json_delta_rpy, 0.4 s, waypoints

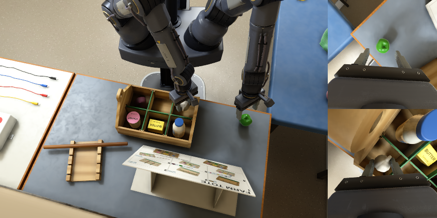R 353 67 873, 9 6 -99, 57 -82 0, 47. L 383 329 891, 18 13 -98, 57 -82 0, 75. Base. Camera 860 35 1892, -43 -5 -90, -5 100 -3

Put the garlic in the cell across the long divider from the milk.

{"right": {"position": {"x": -0.1, "y": -0.5, "z": -36.7}, "rotation": {"roll": 0.0, "pitch": -0.1, "yaw": 0.1}, "grip": 0.41}, "left": {"position": {"x": 0.0, "y": 0.0, "z": -0.1}}, "base": {"forward": 0.1, "left": 0.0, "turn_left": 0.0}}
